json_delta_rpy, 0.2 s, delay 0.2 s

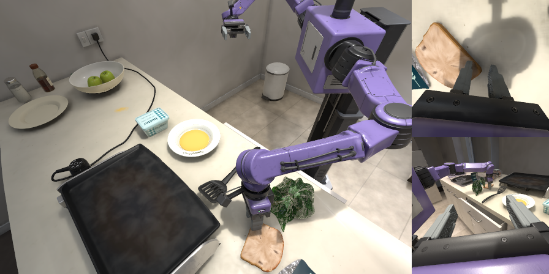R 437 -58 268, -14 99 -7, 99 14 6, 94. L 412 668 17, -4 18 -98, 22 -96 -18, 32. Camera 493 931 622, 9 -70 -71, -100 -6 -7

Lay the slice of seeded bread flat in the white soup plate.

{"left": {"position": {"x": -0.5, "y": 4.4, "z": 0.6}, "rotation": {"roll": 3.4, "pitch": 0.6, "yaw": 0.0}, "grip": 0.11}}
